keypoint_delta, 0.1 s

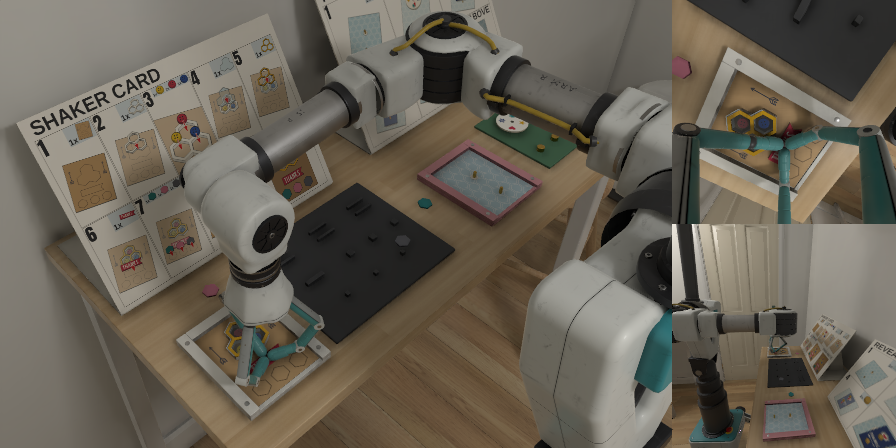R -95 820 543, 0 100 0, 69 0 -72, 4, tips 0 -8 166, 7 5 167, -7 5 167. Camera 808, 0 71 71, 100 0 0

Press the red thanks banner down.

R500500500497499504504499497t500498503i500500501m500500501
